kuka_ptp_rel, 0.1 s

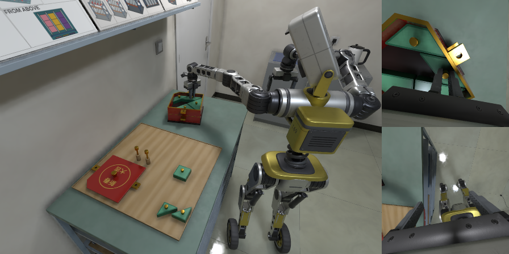R joints 110 5 -77 106 -67 98 -75, 274 52 1153, 0 0 -100, 0 -100 0, 110. L joints 85 14 92 39 93 86 -14, 517 536 956, 0 0 -100, 64 -77 0, 15. Torso joints 458. Base. Camera -727 479 1664, 78 4 -62, 6 -100 2

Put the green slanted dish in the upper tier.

L: GRIP(29.7)
